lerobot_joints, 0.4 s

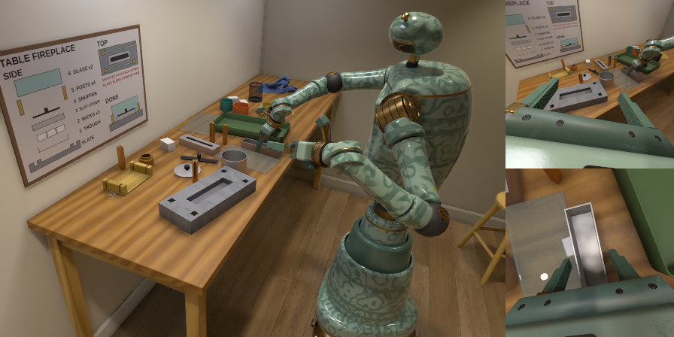R joints 84 9 -99 71 -144 82 51, 591 -28 36, 37 -3 -93, -7 -100 0, 71. L joints -34 38 73 130 -88 74 -74, 327 451 301, 87 -42 -26, -49 -83 -29, 110. Torso joints 340. Base. Camera 49 1352 761, 33 -80 -50, -91 -42 6
{"right_j1.pos": 83.8, "right_j2.pos": 8.7, "right_j3.pos": -98.7, "right_j4.pos": 70.9, "right_j5.pos": -144.3, "right_j6.pos": 81.6, "right_j7.pos": 51.4, "right_grip.pos": 64, "left_j1.pos": -34.3, "left_j2.pos": 37.6, "left_j3.pos": 73.2, "left_j4.pos": 129.6, "left_j5.pos": -88.2, "left_j6.pos": 73.7, "left_j7.pos": -74.0, "left_grip.pos": 100, "t1.pos": 340.4, "forward.pos": 0.0, "left.pos": 0.0, "turn_left.pos": 0.0}

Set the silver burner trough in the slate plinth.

{"right_j1.pos": 83.8, "right_j2.pos": 8.6, "right_j3.pos": -98.7, "right_j4.pos": 70.6, "right_j5.pos": -144.2, "right_j6.pos": 81.6, "right_j7.pos": 51.2, "right_grip.pos": 34, "left_j1.pos": -34.3, "left_j2.pos": 37.7, "left_j3.pos": 73.2, "left_j4.pos": 129.6, "left_j5.pos": -88.1, "left_j6.pos": 73.7, "left_j7.pos": -73.9, "left_grip.pos": 100, "t1.pos": 340.4, "forward.pos": -0.1, "left.pos": 0.2, "turn_left.pos": 0.0}
